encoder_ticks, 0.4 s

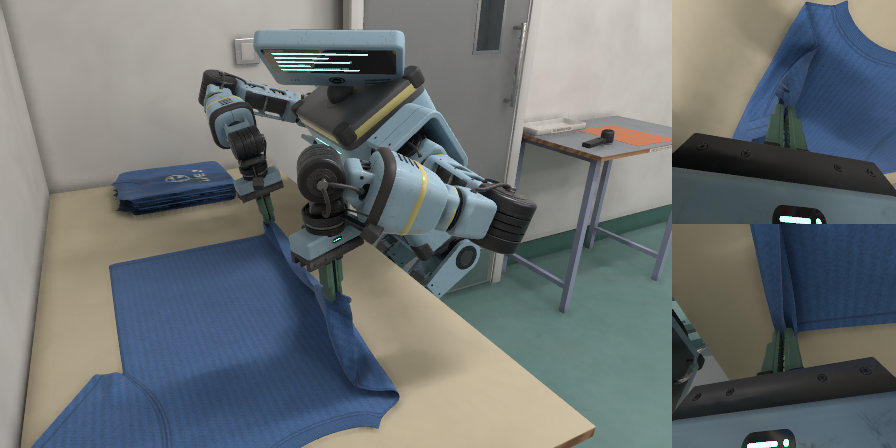R joints 142 11 -104 111 -64 74 -1, 355 6 61, -21 -1 -98, 97 6 -21, 4. L joints 86 87 -34 105 97 -113 -53, 391 518 138, -10 -3 -99, 95 31 -10, 4. Torso joints 294. Base. Camera 661 1163 572, -36 -84 -41, -92 40 0
3661,2179,860,3315,1315,2889,2034,4,3032,3039,1663,3241,3150,762,1442,4,294,0,0,2048

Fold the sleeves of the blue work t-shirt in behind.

3668,2177,867,3366,1312,2872,2084,0,3031,3039,1662,3240,3150,762,1440,5,294,24,1,2048
